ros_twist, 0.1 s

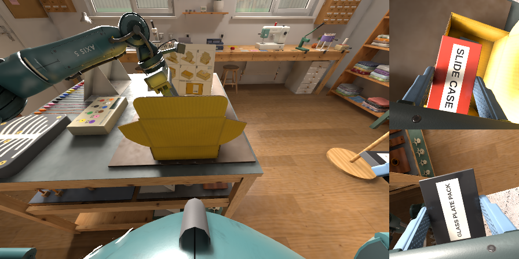R 259 -439 161, 27 0 -96, -1 -100 0, 72. L 502 61 186, 6 -39 -92, -99 -13 -1, 57. Base. Head 0 42. Camera 113 0 410, 74 0 -67, 0 -100 0

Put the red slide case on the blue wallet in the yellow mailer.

right_twist: {linear: {x: 0.000, y: 0.000, z: 0.000}, angular: {x: 0.00, y: 0.00, z: 0.00}}
right_gripper: {position: 0.064}
left_twist: {linear: {x: -0.081, y: -0.078, z: -0.182}, angular: {x: 0.00, y: 0.00, z: 0.00}}
left_gripper: {position: 0.049}
cmd_vel: {linear: {x: 0.000, y: 0.000}, angular: {z: 0.00}}
head: {pan: 0.00, tilt: 0.00}
